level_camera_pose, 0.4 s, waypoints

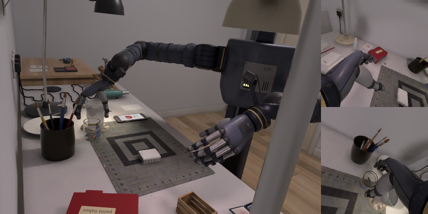R -216 357 806, 5 99 -13, -94 0 -34, 84, tips 15 -3 124, 21 96 125, 4 97 126, -13 97 122, -28 97 106. L 131 284 537, -72 62 32, 41 0 91, 88, tips 15 5 124, 21 -98 125, 4 -98 125, -12 -99 122, -28 -99 105. Camera 454, 4 35 94, 99 -11 0
R446589452505599487406500466084t500500500i500500500m500500500r500500500l500500500 L533571384428562532541500591088t500500500i500500500m500500500r500500500l500500500

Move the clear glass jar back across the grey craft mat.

R455572458505599487406500466084t500501500 L533571384428562532541500591089t500501500r500499500
